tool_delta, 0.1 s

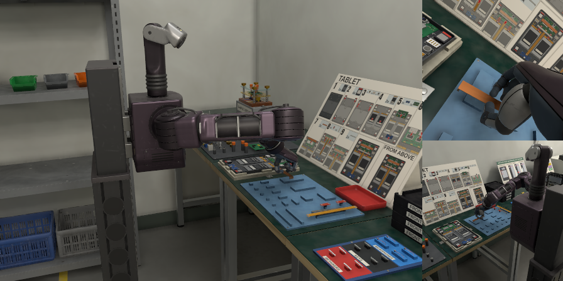R 248 528 1359, -3 99 11, 97 0 24, 3, tips 15 26 90, 16 48 92, 5 37 58, -8 35 52, -18 33 47. Base. Camera 565, -1 28 96, 100 2 0

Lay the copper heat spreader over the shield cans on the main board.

R552517506500501500497t500502499i500499500m500500501r500500500l501500500 B500500500
